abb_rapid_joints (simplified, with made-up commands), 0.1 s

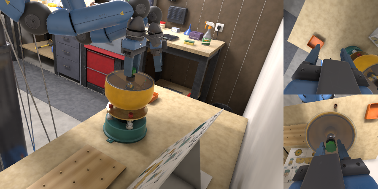R joints -42 43 65 0 -109 -142, 518 175 271, 0 0 -100, -6 100 0, 42. L joints 24 15 104 0 -104 0, 523 407 233, 24 10 -97, 39 -92 1, 70. Torso joints 845. Camera 904 -464 572, -40 79 -47, 85 51 12
T_ROB_R: MoveAbsJ [-41.7,43.1,65.3,0.0,-108.6,-141.6], v10, fine, tool0;
T_ROB_R: g_MoveTo 42.1;
T_ROB_L: MoveAbsJ [23.6,14.8,104.1,0.4,-103.8,-0.2], v10, fine, tool0;
T_ROB_L: g_MoveTo 70.0;
Set_torso [845.0];

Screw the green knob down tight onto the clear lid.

T_ROB_R: MoveAbsJ [-41.7,43.2,65.1,0.0,-108.5,-147.1], v10, fine, tool0;
T_ROB_R: g_MoveTo 2.1;
